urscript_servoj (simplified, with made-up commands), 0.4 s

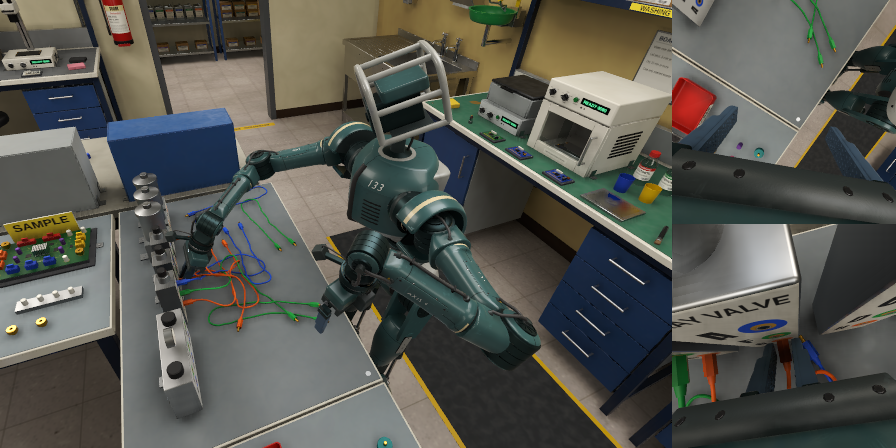R joints 73 29 -85 77 51 -64 55, 637 -154 52, 51 0 -86, 1 -100 1, 20. L joints 81 83 -50 122 114 -103 -24, 332 316 292, 9 -24 -97, -93 -36 1, 110. Torso joints 455. Base. Camera 573 781 940, -34 -71 -62, -91 41 3
right: servoj([1.2726, 0.5092, -1.4842, 1.3494, 0.8901, -1.1229, 0.9599])
right: rq_move(208)
left: servoj([1.4104, 1.4422, -0.8731, 2.1319, 1.9833, -1.7964, -0.4139])
left: rq_move(0)
set_torso([0.455])
set_base([0.000, 0.000, 0.0000])

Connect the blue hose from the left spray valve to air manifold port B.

right: servoj([1.2843, 0.5276, -1.4853, 1.3871, 0.8901, -1.1319, 0.9729])
right: rq_move(192)
left: servoj([1.4094, 1.4436, -0.8735, 2.1332, 1.9830, -1.7948, -0.4144])
set_base([0.000, 0.000, -0.0001])
